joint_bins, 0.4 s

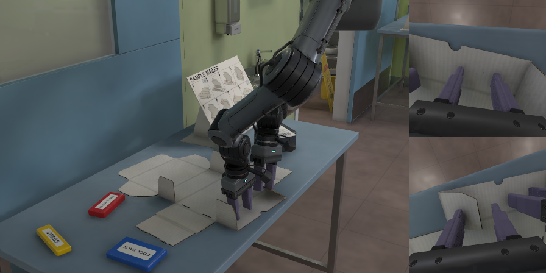R joints 1 -2 -65 82 -9 -69 110, 206 183 900, 5 27 -96, 58 78 25, 48. L joints 34 54 -86 97 -48 -26 82, 272 273 868, -8 -11 -99, 59 80 -14, 48. Torso joints 658. Base. Camera 252 1482 1574, 9 -92 -37, -100 -9 -2

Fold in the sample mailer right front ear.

135 128 120 112 130 151 134 131 128 128 128 128 128 128 128 130 128 128 128 128
